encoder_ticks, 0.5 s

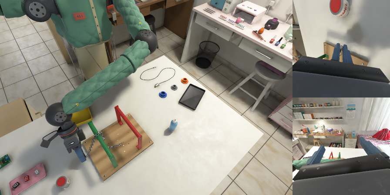R joints 10 107 28 137 58 -43 -123, 595 -338 1370, 97 23 -7, 24 -95 21, 110. L joints 87 -5 -94 69 52 -76 170, 909 -313 840, 59 0 -81, -81 0 -59, 10. Torso joints 544. Camera 1198 -199 1523, -50 32 -80, 50 86 3
2156,3263,2368,3607,2706,1561,644,110,3035,1992,975,2831,2644,1181,3984,10,544

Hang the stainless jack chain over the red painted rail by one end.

2157,3265,2368,3605,2709,1561,643,110,3031,1996,976,2835,2642,1180,3984,34,543
